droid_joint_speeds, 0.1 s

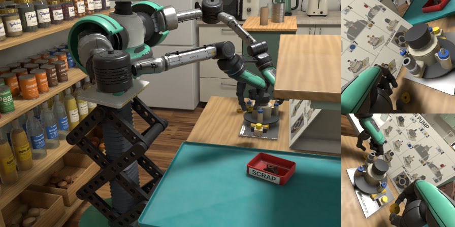R joints 95 55 -87 107 74 -57 24, 544 -138 121, 0 -1 -100, 85 53 0, 11, tips 15 28 124, 15 64 125, 7 44 66, -10 41 58, -21 41 53. L joints 109 39 -120 90 87 -31 19, 597 107 41, 1 0 -100, -81 59 -1, 16, tips 17 -26 106, 17 -68 108, 7 -44 74, -10 -40 66, -21 -39 59. Torso joints 240. Base. Camera 685 -1207 558, -33 86 -39, 94 34 -5

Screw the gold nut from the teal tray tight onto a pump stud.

[0.00, -0.69, 0.01, -0.50, -0.02, -0.05, 0.06, 1.00, 0.000, 0.000, 0.000, 0.000, 0.000, 0.000, 0.000, 0.000, 0.000, 0.000, 0.000, 0.000, 0.000, 0.000, 0.000, -0.01, 0.00, -0.01, 0.01, -0.03, 0.01, 0.03, 0.84, 0.000, 0.000, 0.000, 0.000, 0.000, 0.000, 0.000, 0.000, 0.000, 0.000, 0.000, 0.000, 0.000, 0.000, 0.000, 0.008, 0.000, 0.000, 0.00]
